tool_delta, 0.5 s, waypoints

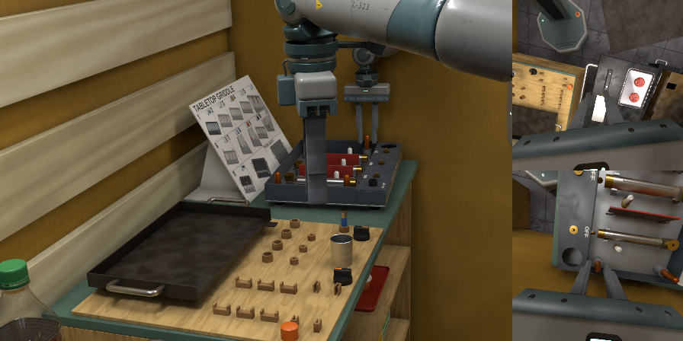R 299 591 2058, 0 100 0, -96 0 28, 30. L 62 329 908, 0 100 -1, 3 -1 -100, 28. Base. Camera 1528, -2 31 95, 100 6 0

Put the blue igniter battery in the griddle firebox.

R521500458 L500500500 B500500500
